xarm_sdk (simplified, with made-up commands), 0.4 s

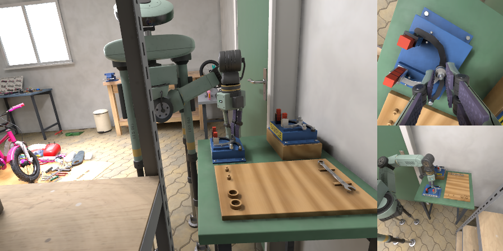R 457 265 895, 0 0 -100, -34 94 0, 18. Base. Camera 1189 60 1177, -95 7 -31, 10 99 -9
arm.set_servo_cartesian([456.8, 264.8, 895.1, -180.0, 0.0, -159.9])
arm.set_gripper_position(129)
base.move(0.0, 0.0, 0.0)

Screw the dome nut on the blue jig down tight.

arm.set_servo_cartesian([457.3, 266.5, 895.2, -180.1, 0.0, -109.6])
base.move(-0.1, 0.0, 0.0)
